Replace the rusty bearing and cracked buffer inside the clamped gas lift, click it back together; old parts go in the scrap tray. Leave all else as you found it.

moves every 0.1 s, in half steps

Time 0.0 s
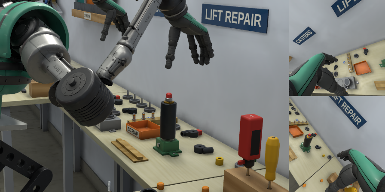C513 R527545549499600500570501571096t515488623i521606624m504606625r487607622l472604602e472555484 L477544655500600499429500429096t515512623i521394624m504394625r487393622l472396602e390516683

hold
B500500497
B500500488
B500500477
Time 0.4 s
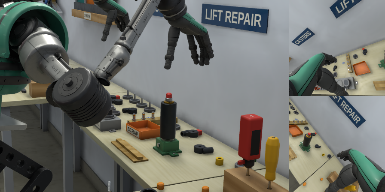C513 R526545545499600499572501570096t515488623i521606624m504606625r487607622l472604602e471555482 L479544653500600499428500431096t515512623i521394624m504394625r487393622l472396602e391516683

B500500465
B500500455
B500500445
B500500437
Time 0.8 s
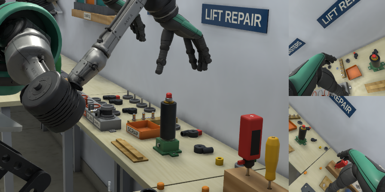C513 R521545525499600500581501559096t515488623i521606624m504606625r487607622l472604602e459555472 L490544639500600499418500442096t515512623i521394624m504394625r487393622l472396602e406516681

B500500431
B500500426
B500500423
B500500422
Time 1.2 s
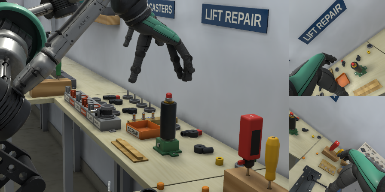C513 R507545496499600500592501539096t515488623i521606624m504606625r487607622l472604602e435555458 L502544614500600500408499462096t515512623i521394624m504394625r487393622l472396602e429516674

B500500423
B500500425
B500500429
B500500435
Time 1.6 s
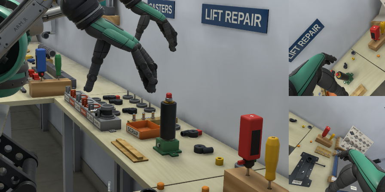C513 R487545471499600500598501518096t515488623i521606624m504606625r487607622l472604602e408555450 L509544587500600500401500483096t515512623i521394624m504394625r487393622l472396602e451516662

B500500442
B500500451
B500500462
B500500473
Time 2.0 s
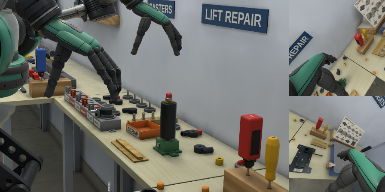C513 R472545458499600500600501504096t515488623i521606624m504606625r487607622l472604602e389555448 L509544570500600500400500497096t515512623i521394624m504394625r487393622l472396602e464516651

B500500484
hold
hold
hold
